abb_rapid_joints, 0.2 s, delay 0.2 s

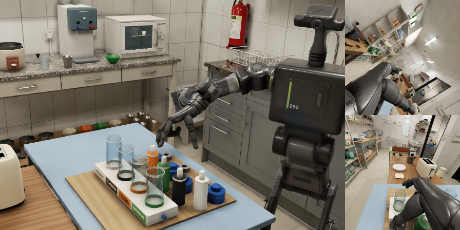R joints 63 49 -47 109 31 -89 96, 582 -276 1076, 45 26 -86, 67 -73 12, 96, tips 15 -12 123, 24 105 124, 6 106 125, -10 40 66, -21 39 60. L joints 28 31 7 116 71 -47 74, 517 219 1236, 31 -94 16, -94 -33 -5, 96, tips 15 12 123, 21 -106 124, 4 -106 125, -13 -107 122, -28 -104 102. Torso joints 317. Base. Camera 1593 293 1610, -81 -47 -35, -52 85 4
T_ROB_R: MoveAbsJ [62.6,48.7,-46.8,108.7,30.6,-88.6,96.0], vmax, fine, tool0;
T_ROB_R: g_MoveTo 96.0;
T_ROB_R: Set_thumb [15.1,-12.3,123.0];
T_ROB_R: Set_index [23.9,105.4,124.4];
T_ROB_R: Set_middle [5.9,106.3,125.3];
T_ROB_R: Set_ring [-10.2,39.9,65.9];
T_ROB_R: Set_little [-21.4,38.8,59.9];
T_ROB_L: MoveAbsJ [28.4,30.5,7.4,115.7,71.1,-46.7,74.3], vmax, fine, tool0;
T_ROB_L: g_MoveTo 96.0;
T_ROB_L: Set_thumb [15.0,12.0,123.1];
T_ROB_L: Set_index [21.1,-105.6,124.2];
T_ROB_L: Set_middle [4.0,-106.2,125.3];
T_ROB_L: Set_ring [-12.6,-106.9,121.5];
T_ROB_L: Set_little [-28.1,-104.4,102.2];
Set_torso [317.1];
Set_base [0.0,0.0,0.0];

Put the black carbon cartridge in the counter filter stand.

T_ROB_R: MoveAbsJ [65.1,49.4,-49.7,108.3,35.0,-94.5,104.5], vmax, fine, tool0;
T_ROB_R: Set_thumb [14.9,-12.0,123.1];
T_ROB_R: Set_index [23.1,105.6,124.2];
T_ROB_R: Set_ring [-9.5,40.0,65.9];
T_ROB_R: Set_little [-21.1,38.8,59.7];
Set_base [-0.3,0.0,0.0];
